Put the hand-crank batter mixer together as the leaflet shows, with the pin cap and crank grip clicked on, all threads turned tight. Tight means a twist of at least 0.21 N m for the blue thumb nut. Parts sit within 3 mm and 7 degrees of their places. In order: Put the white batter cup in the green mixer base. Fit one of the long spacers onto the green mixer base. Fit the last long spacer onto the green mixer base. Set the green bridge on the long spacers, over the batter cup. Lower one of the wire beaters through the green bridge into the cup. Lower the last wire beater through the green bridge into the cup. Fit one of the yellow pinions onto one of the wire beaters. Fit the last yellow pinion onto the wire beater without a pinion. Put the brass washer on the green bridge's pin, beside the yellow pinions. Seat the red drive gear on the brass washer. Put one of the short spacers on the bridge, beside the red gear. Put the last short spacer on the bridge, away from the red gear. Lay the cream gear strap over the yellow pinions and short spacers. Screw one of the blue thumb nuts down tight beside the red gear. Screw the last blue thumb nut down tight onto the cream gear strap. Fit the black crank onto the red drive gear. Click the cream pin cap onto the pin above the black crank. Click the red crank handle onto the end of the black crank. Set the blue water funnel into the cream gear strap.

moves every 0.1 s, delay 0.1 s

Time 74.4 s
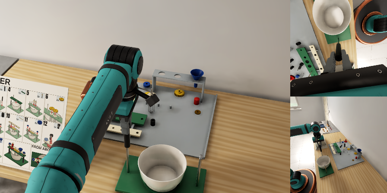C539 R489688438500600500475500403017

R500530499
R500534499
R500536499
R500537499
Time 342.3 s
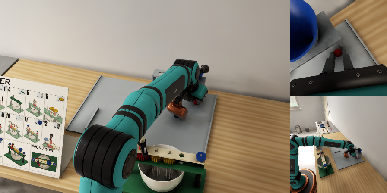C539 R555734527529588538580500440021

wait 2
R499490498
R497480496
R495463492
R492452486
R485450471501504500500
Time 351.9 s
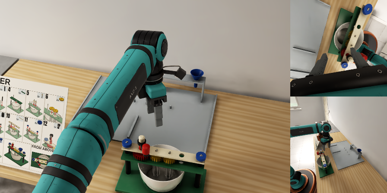C539 R513687454508599487530485406066

R532505568505496497500
R532506568506496497500
R532506568506497497500
R532505568506497497500
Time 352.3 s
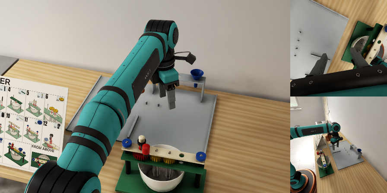C539 R524689476512599493534489407066

R532505568506496497500
R532505568505496497500
R532505568505496497500
R532505568505496497500
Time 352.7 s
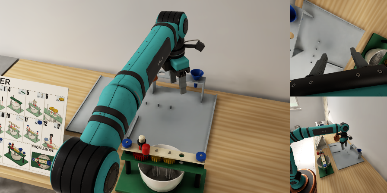C539 R534691499515599499537493407066

R532505568506496497500
R532505567506496498500
R531507565506496498500
R528514556505497498500
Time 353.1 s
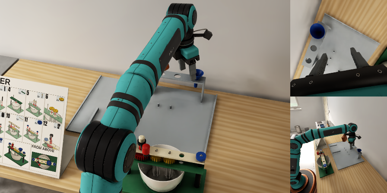C539 R544692518517599504541497409066

R524521544504498498500
R517524527
R510522514
R504516505
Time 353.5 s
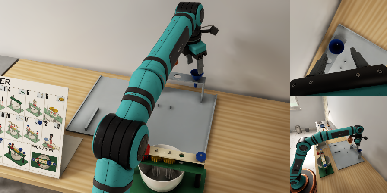C539 R553699535518598509543500410066

hold
hold
hold
hold
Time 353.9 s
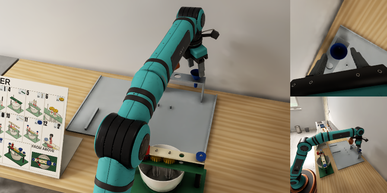C539 R553703536519598509543500410066

R500503499
R501507499
R502511499
R502511500
R501507500
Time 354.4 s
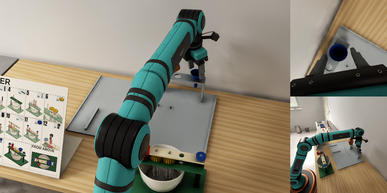C539 R554705536519598509543500410066

hold
hold
hold
R499499499500500500482
hold
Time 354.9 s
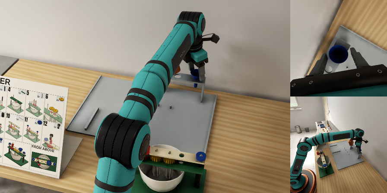C539 R554707536519598509543500410066

hold
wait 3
R500491499
R500481499
R500465499
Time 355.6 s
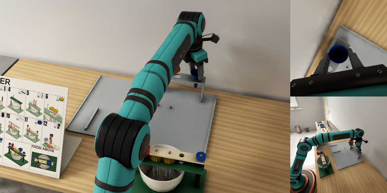C539 R554706536518598509543500410050

R499452497
R497448488500502500500
R494451475500504500500
R490465457500508500500
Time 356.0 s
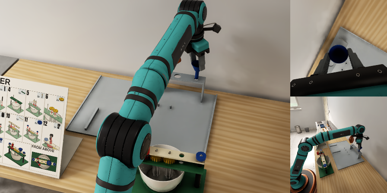C539 R554692535518598509542500409050

R487478441500510499500
R485490431500512499500
R484495427500513500500
R484497427500514500500
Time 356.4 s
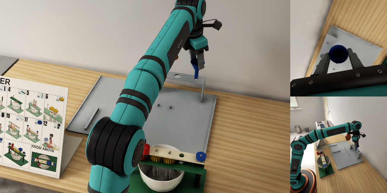C539 R551685520520598507534500406050

R484497427500514501500
R484496426499513500500
R484496426499513500500
R483496427499513500500
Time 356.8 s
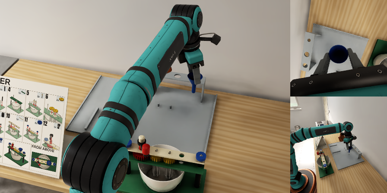C539 R545685496520598505519501402050

R483496427500514500500
R484496427500514501500
R484496426500514500500
R484497426500513501500
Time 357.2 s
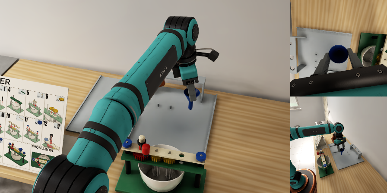C539 R540684473521598501504500400050

R483497427499513500500
R483496427499513500500
R484496428499513500500
R485498433500513500500
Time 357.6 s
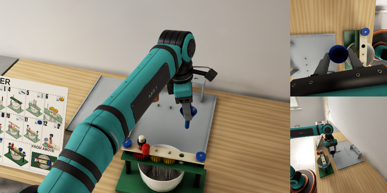C539 R534683446521598498487500401050

R487500441500511500500
R491507460500508500500
R494512478
R498512492
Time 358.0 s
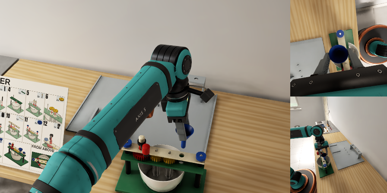C539 R530684429520598496476501403050

R499507498
hold
hold
hold
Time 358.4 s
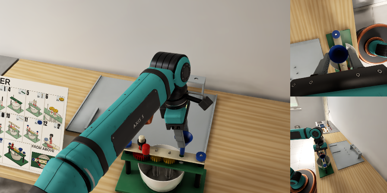C539 R530687428520598495475500403050

R500500499
R500502499
R499504499
R499505499
R499506499
R500506499
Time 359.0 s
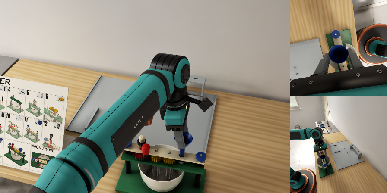C539 R530688428520598495475500403050

R500506499
R499506499
R499505499
hold
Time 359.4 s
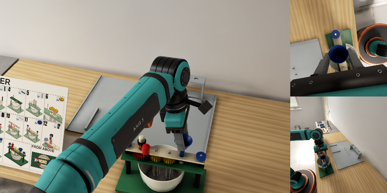C539 R530691428520598495475500403050

hold
hold
hold
R500503499
R500507499
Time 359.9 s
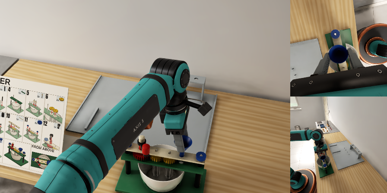C539 R530691428520598495475500403050

R500512499
R499514499
R499515499
R499513499
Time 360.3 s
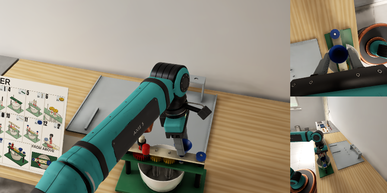C539 R530696428520598495475500403050

hold
hold
hold
R499500499
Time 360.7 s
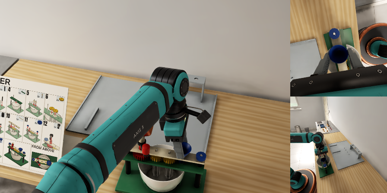C539 R530698428520598495475500403050

hold
hold
hold
R500499499500500501511
hold
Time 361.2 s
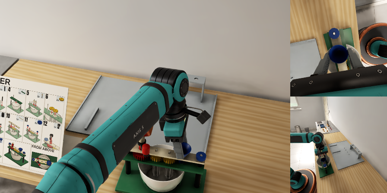C539 R530698428520598495475500403050

hold
hold
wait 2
R498491500500500499529
R496482498500500500500
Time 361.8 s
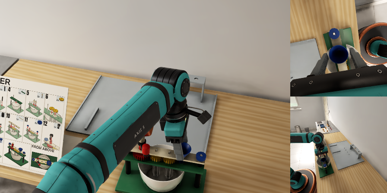C539 R530698428519598495475500403061

R492471488501500503500
R490464474502500506500
R487459458502500510500
R486457449503500512500
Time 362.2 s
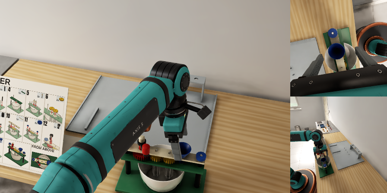C539 R528691425517598496475500403090

R486459447503500512500
R487463451503500512500
R489472460
R492480470
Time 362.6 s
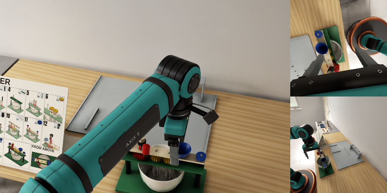C539 R523677407503600500476501403090

R495489482
hold
R499498496
hold
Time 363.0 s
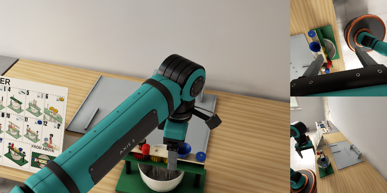C539 R521673402500600500475500403090

hold
hold
hold
hold
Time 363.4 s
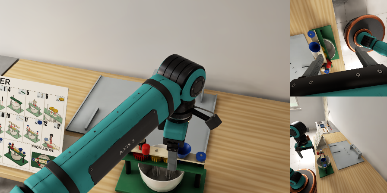C539 R521673402500600500475500403090

hold
hold
hold
hold
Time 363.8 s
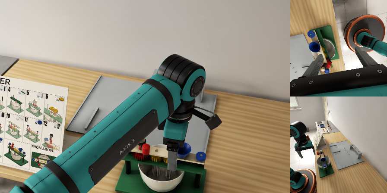C539 R521673402500600500475500403090

done
